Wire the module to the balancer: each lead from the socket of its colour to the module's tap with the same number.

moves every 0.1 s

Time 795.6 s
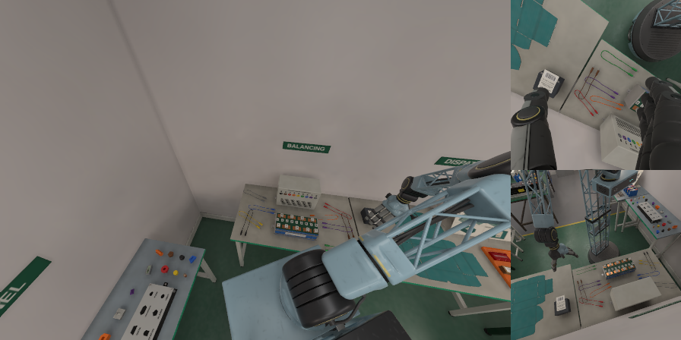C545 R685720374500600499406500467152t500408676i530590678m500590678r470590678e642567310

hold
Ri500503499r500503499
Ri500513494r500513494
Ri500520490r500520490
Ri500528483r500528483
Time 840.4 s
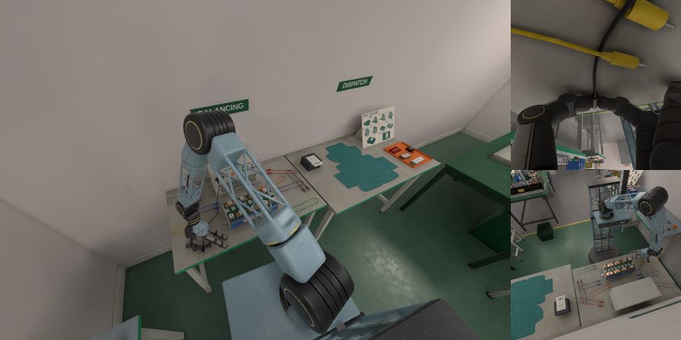C545 R431735338517591461597490521006t500482658i530618663m500512661r470618663e467568358

Rt500498500m500501500
Rt500496500m500504500
Rt500492500i500503498m500509499r500503498
Ri500506495m500507499r500505496
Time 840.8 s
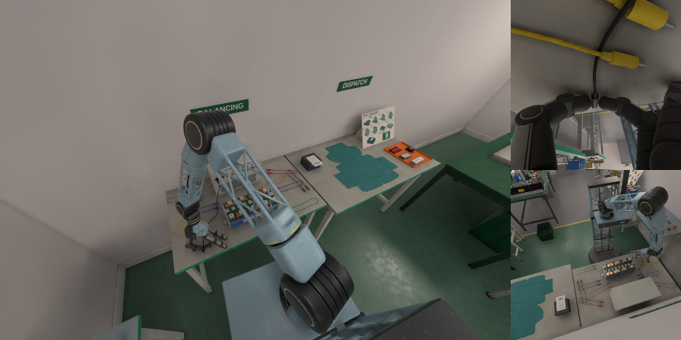C545 R431735338517591461597490521013t500479658i530619662m500516660r470618663e467568359

Rt500494500r500506495
Ri500504496r500505496
Ri500502498r500503497
hold
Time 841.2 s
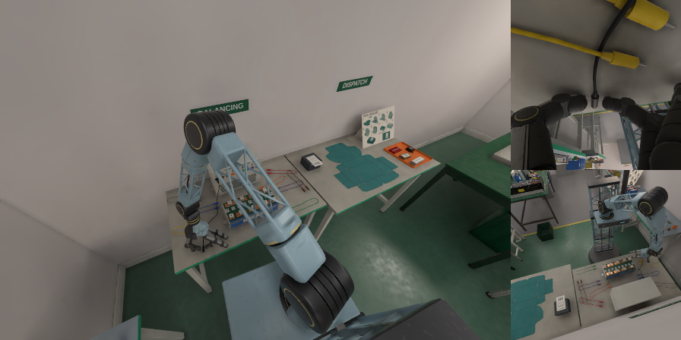C545 R431735338517591461597491521022t500474657i530623658m500520660r470623658e467568359

Rt500499501
Rr500501499
Rt500500501
R500499500
R501494499
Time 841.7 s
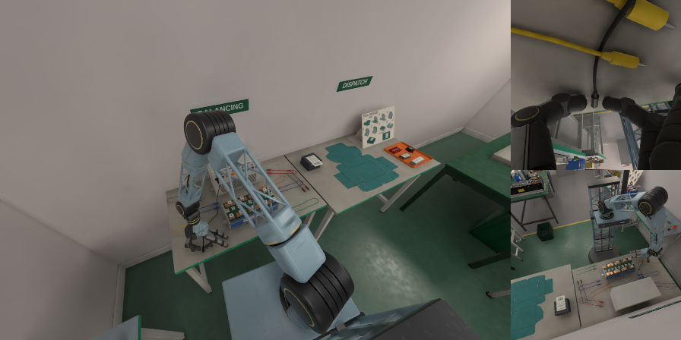C545 R431735338517591461597491521023t500474658i530624657m500520660r470624657e467568359

R501487499t500501501
R501476499t500503500
R500469500
R500470501
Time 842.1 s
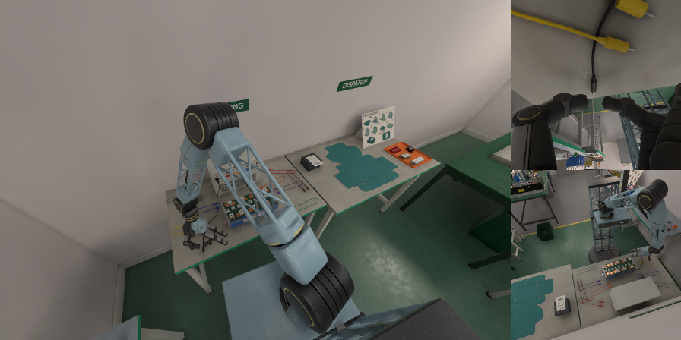C545 R432725338517591462597491521021t500476658i530624657m500520660r470624657e470561356

R500477500499500500500
R500487500t500501500
hold
hold
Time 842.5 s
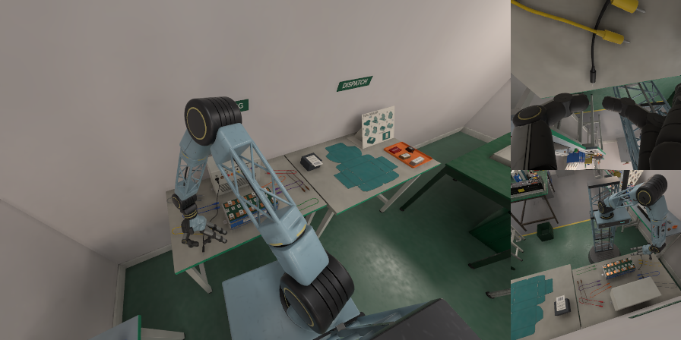C545 R432721338517591461597491521020t500477658i530624657m500520660r470624657e473556354

hold
R500508501
R501517501e496513509
R501527501e493520511
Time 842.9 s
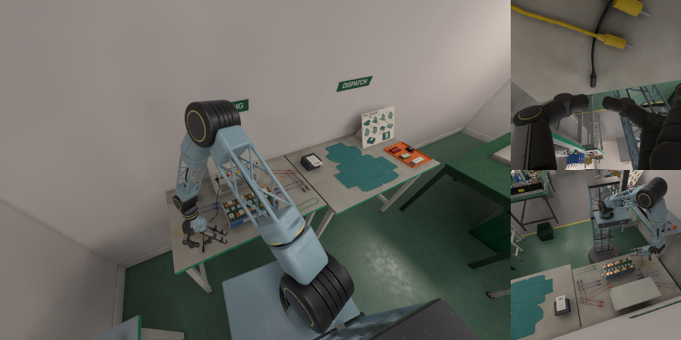C545 R432725338517590461597491521020t500477658i530624657m500520660r470624657e472559355

R501530501501501501500e492522511
R500526500
R500519500
R500513500500500500500
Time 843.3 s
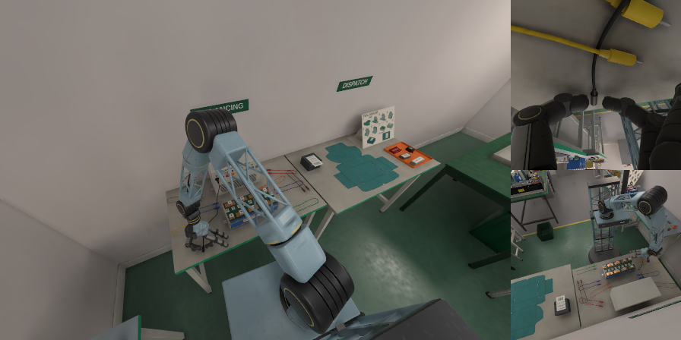C545 R432735338516591461598491520020t500477658i530624657m500520660r470624657e469567359

R500508500
R500504500
hold
hold
R502502501t500502501m500497500
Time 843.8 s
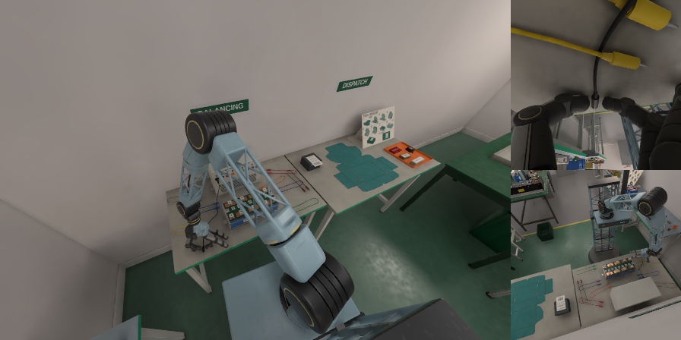C545 R431736338515591461598492520018t500479657i530624657m500520660r470624657e468568360

R502501501t500503501m500495500
hold
Rt500504501m500495500
R501501500m500495500
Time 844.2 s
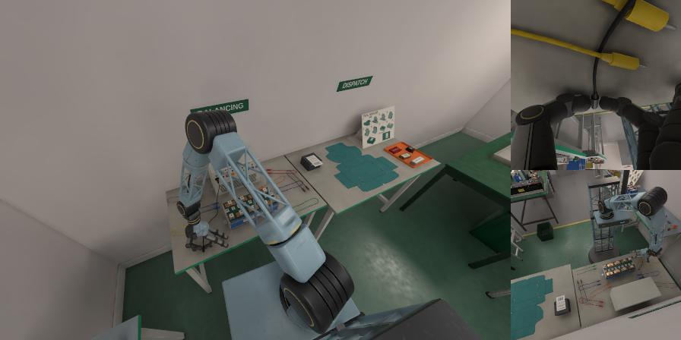C545 R431736338515591461598492520010t500481657i530624657m500514660r470624657e468568359

Rt500503500m500495500
Rt500504500m500495500
Rt500504500m500501500
Rt500502499m500495498r500499501
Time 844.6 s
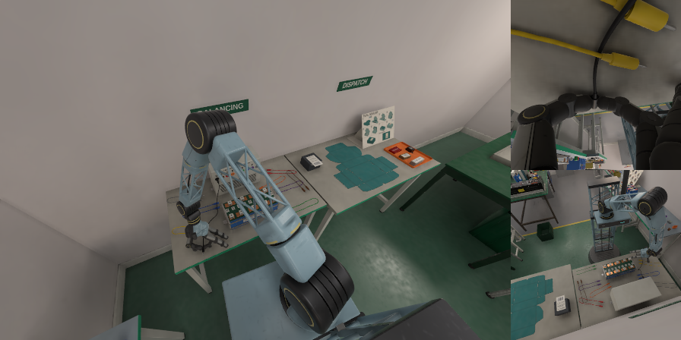C545 R431736338516591461598492520006t500483658i530624657m500512660r470624657e468568359

Ri500497503m500495497r500497503
Rt500502499i500495504m500493497r500495504
hold
Ri500498502
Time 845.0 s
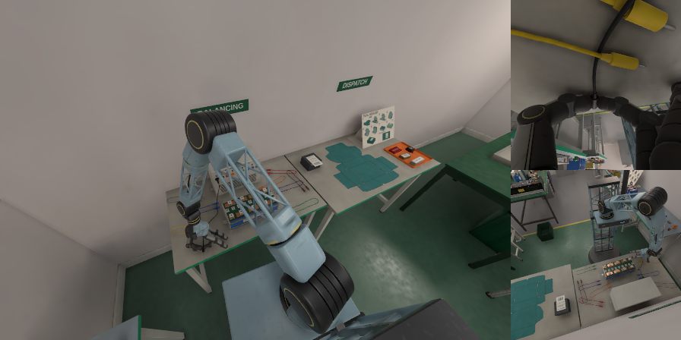C545 R431736338516591461598492520005t500483657i530621660m500511660r470619661e468568359

Rt500503499i500496503r500497502
Rt500504498m500493496r500497503
hold
Rt500505498i500495504m500491496r500497502
hold
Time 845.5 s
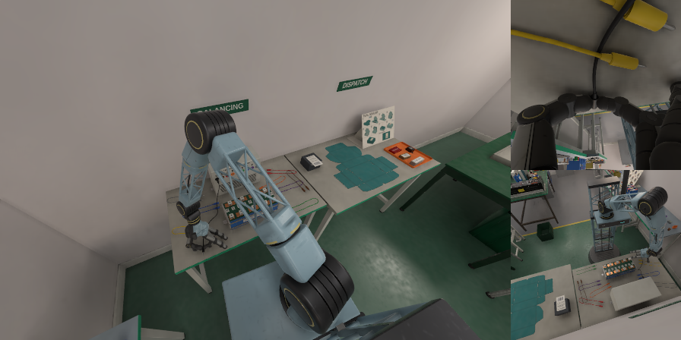C545 R431736339516591461598491520005t500483657i530619661m500511660r470616664e468568359

Rt500506497i500494505m500490494
Rm500489494r500498501
R501501499
R501496499t500507496i500496503m500488493r500497502
